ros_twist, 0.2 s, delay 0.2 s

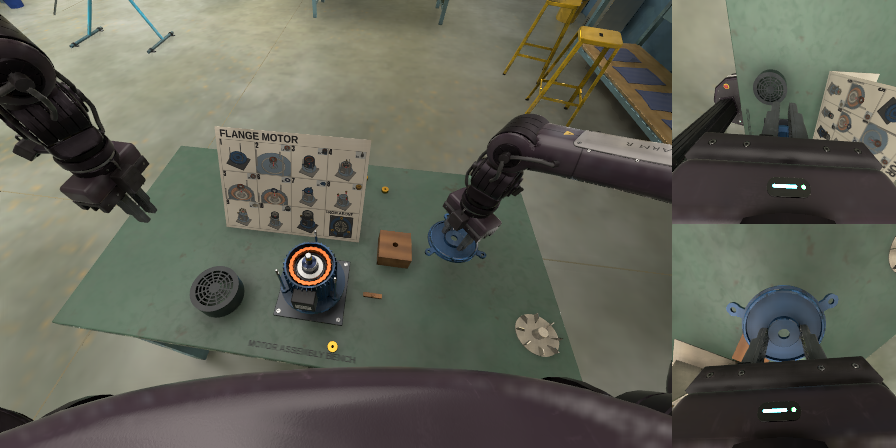R 462 -307 923, 0 -1 -100, -91 -41 0, 46. L 442 347 1082, 0 0 -100, 98 -20 0, 12. Base. Camera 128 -3 1480, 57 -2 -82, -3 -100 0

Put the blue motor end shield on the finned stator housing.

right_twist: {linear: {x: -0.038, y: 0.205, z: 0.110}, angular: {x: 0.01, y: -0.01, z: -0.08}}
right_gripper: {position: 0.037}
left_twist: {linear: {x: 0.000, y: 0.002, z: -0.001}, angular: {x: 0.00, y: 0.00, z: 0.00}}
left_gripper: {position: 0.012}
cmd_vel: {linear: {x: 0.000, y: 0.000}, angular: {z: 0.00}}
